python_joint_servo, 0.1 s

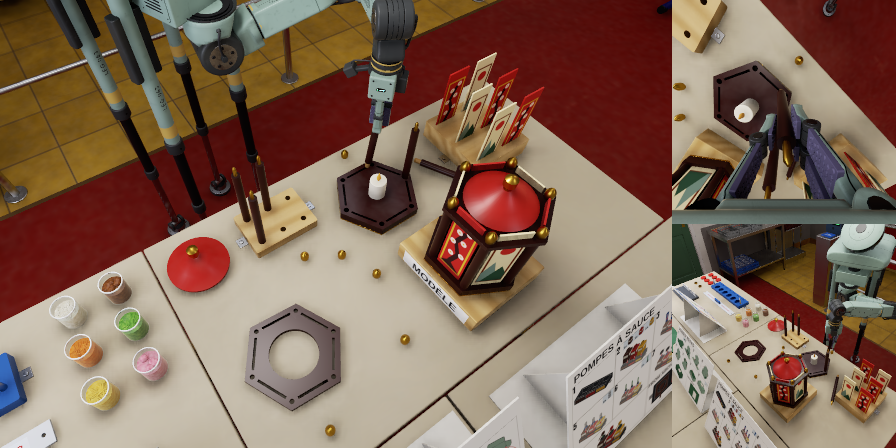R joints -60 106 70 104 68 104 109, 675 36 171, 1 -3 -100, -37 93 -3, 18. Torso joints 584. Base. Camera 1018 -648 902, -30 46 -84, 82 57 2
arm.servo_j([-1.054, 1.842, 1.217, 1.816, 1.195, 1.807, 1.905])
arm.gripper.move(0.018)
torso.move(0.584)
base.move(0.000, 0.000, 0.000)

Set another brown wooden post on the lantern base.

arm.servo_j([-1.050, 1.827, 1.255, 1.844, 1.225, 1.795, 1.894])
arm.gripper.move(0.000)
torso.move(0.583)
